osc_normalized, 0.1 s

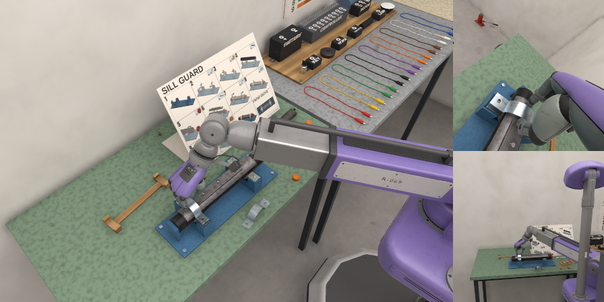R 587 427 105, 5 -4 -100, 8 100 -4, 5, tips 15 30 122, 15 67 123, 7 33 70, -8 28 65, -18 31 57. Base. Camera 149 755 929, 45 -48 -75, -75 -66 -2

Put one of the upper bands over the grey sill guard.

[0.000, 0.000, 0.005, 0.000, 0.000, 0.000, 0.87, 0.000, -0.007, 0.000, -0.001, 0.009, -0.004, 0.000, 0.000, 0.000, 0.000, 0.000, 0.000, 0.000, 0.000, 0.000, 0.000, 0.000, 0.000]
